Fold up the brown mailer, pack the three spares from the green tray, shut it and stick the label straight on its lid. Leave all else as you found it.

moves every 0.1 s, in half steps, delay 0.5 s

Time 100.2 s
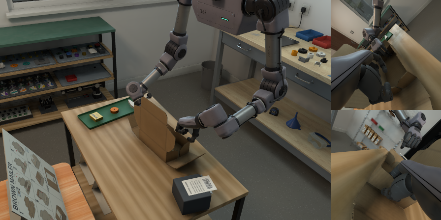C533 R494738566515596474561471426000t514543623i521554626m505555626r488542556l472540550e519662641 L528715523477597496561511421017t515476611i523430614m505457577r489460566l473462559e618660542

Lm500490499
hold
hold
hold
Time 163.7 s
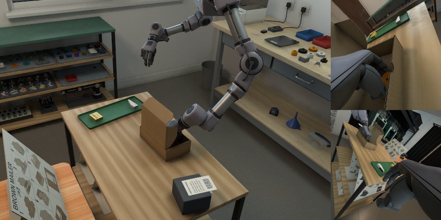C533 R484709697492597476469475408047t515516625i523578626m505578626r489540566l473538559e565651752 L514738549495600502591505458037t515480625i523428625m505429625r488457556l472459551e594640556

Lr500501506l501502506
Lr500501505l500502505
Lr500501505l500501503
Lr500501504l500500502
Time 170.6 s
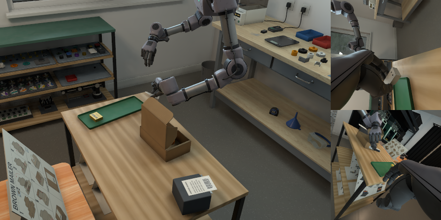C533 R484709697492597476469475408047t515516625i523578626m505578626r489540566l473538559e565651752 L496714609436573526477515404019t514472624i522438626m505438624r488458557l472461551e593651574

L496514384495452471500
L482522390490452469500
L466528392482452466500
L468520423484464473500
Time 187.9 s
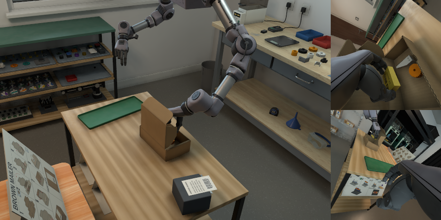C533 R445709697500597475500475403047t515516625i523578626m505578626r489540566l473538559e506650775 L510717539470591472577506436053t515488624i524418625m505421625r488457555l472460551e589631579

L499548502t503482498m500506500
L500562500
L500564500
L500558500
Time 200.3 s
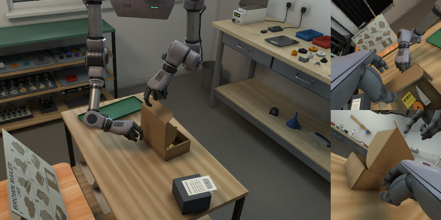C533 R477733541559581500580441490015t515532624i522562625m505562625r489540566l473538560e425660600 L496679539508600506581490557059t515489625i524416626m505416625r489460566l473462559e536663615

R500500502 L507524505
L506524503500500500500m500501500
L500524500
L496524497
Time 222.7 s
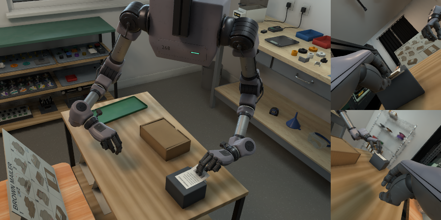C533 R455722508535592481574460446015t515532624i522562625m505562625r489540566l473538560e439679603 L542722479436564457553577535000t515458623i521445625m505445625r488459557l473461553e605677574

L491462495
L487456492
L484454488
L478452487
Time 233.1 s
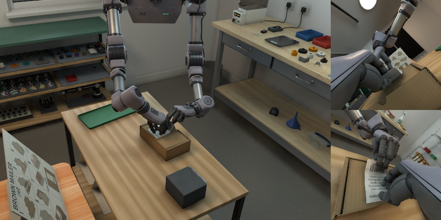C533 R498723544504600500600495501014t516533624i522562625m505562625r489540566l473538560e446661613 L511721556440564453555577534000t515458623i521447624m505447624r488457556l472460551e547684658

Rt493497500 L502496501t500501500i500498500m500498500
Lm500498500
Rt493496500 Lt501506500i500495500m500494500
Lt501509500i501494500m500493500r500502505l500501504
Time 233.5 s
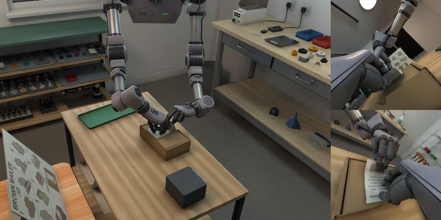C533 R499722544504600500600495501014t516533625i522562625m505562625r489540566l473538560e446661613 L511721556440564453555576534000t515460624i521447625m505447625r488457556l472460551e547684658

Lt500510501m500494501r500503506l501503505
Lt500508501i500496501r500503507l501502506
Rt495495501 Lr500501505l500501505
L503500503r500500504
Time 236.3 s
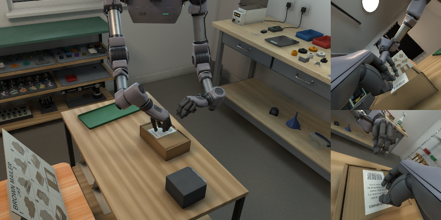C533 R504721549505600500600495501019t513528625i522562625m505562625r489540566l473538560e449665618 L526714567439564453554577534016t516469624i522438625m505438625r489460566l473462559e557687671

R501504504
R506494508
R519486517
R533486522
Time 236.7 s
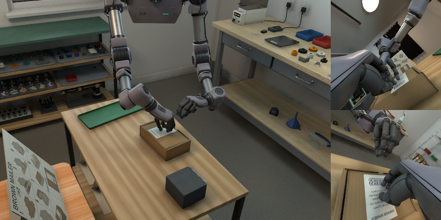C533 R506723550505600500600495500015t516531624i522562625m505562625r489540566l473538560e451666619 L526714567439564453554577534016t516469624i522438625m505438625r489460566l473462559e557687671

R538500526
R533512522
R516520514
R504522506
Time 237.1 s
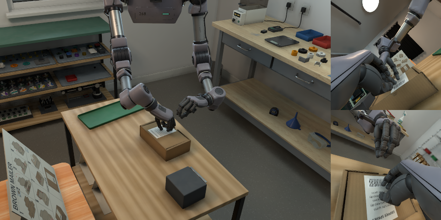C533 R508721551505600500600495500015t515532624i522562625m505562625r489540566l473538560e452667620 L526714567439564453554577534016t516469624i522438625m505438625r489460566l473462559e557687671

R500514500
R499516502
hold
hold
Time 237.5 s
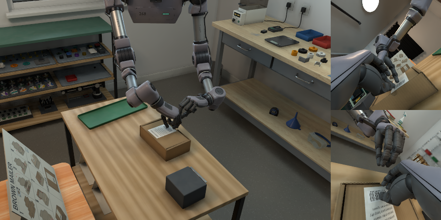C533 R515723556505600500600495500015t515532624i522562625m505562625r489540566l473538560e455669624 L526714567439564453554577534016t516469624i522438625m505438625r489460566l473462559e557687671

R500508506t497497501i500502500m500502500 L508492507i500499500m500499500
R501498509501498498500t497493501i500505500m500505500 L513484511t499504500i500496500m500495500
R502472507t497488500i501508500m500508500 L517482512t499507500i501492500m500492500
R494448504t499484500i501510500m500510500 L515482512t500510500i501490500m500490500
R466446520t501488500i501511500m500511500 L516480510t500511500i501489500m500489500
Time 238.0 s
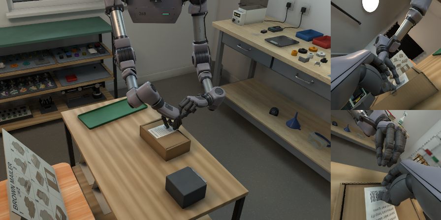C533 R514723555505600500600495500014t517532624i522562625m505562625r489540566l473538560e455668624 L526714567439564453554577534016t516469624i522438625m505438625r489460566l473462559e557687671

R434464545t502491500i501511500m500511500 L515480512t500511500i501489500m500489500
R416472560t501492500i501510500m500511500 L516482514t500511500i501489500m500489500
R414472559 L514484513t500508500
R418472554 L516482510
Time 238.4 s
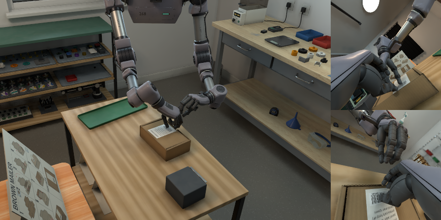C533 R515719557505600500600495501029t513524625i522569625m505568625r489540566l473538560e456670625 L529711569439564453554577534027t515474625i522432625m505432625r489460566l473462559e560687674

R416472554 L516480510
R415474558 L515482511
R422476556 L513482511
R450484534 L508488507
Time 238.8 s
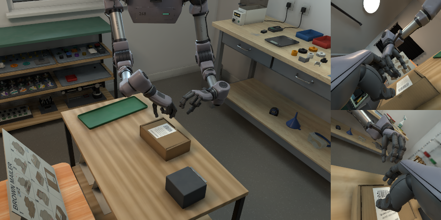C533 R501711566506600500600494501056t515511625i524582625m505582625r489540566l473538560e448679637 L532707572439564453554577534055t515488625i524418626m505418625r489460566l473462559e564686677

R482494511 L504496501
hold
hold
hold
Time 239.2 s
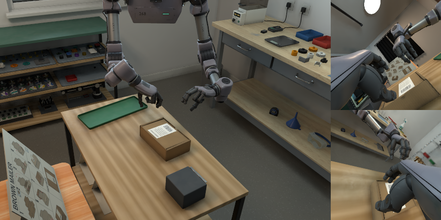C533 R483705578506600499600494501060t515509625i524584625m505584625r489540566l473538560e434684646 L535703574439564453554577534060t515490625i524416626m505416625r489460566l473462559e567686679

hold
hold
L501500498
hold
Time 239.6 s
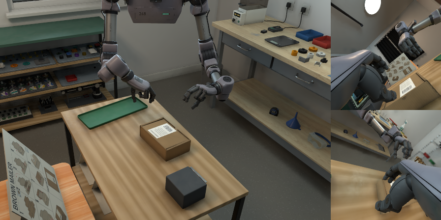C533 R479703581506600500600494501060t515509625i524584625m505584625r489540566l473538560e432684647 L536702574439564453554577534060t515490625i524416626m505416625r489460566l473462559e568686680

hold
hold
hold
hold
hold
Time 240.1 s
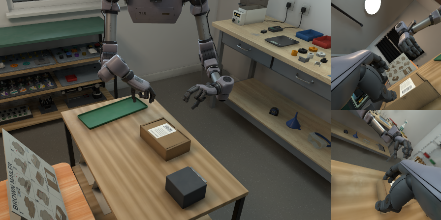C533 R479703581506600500600494501060t515509625i524584625m505584625r489540566l473538560e432684647 L536702574439564453554577534060t515490625i524416626m505416625r489460566l473462559e568686679

hold
hold
hold
hold
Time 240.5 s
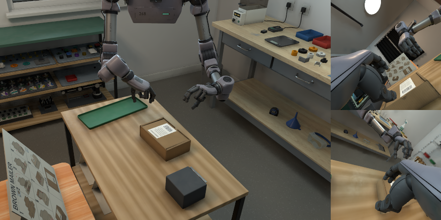C533 R479703581506600500600494501060t515509625i524584625m505584625r489540566l473538560e432684647 L536702574439564453554577534060t515490625i524416626m505416625r489460566l473462559e568686679

hold
hold
hold
hold
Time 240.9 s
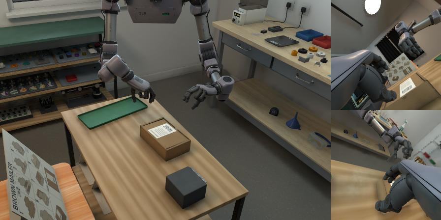C533 R479703581506600500600494501060t515509625i524584625m505584625r489540566l473538560e432684647 L536702574439564453554577534060t515490625i524416626m505416625r489460566l473462559e568686679

done
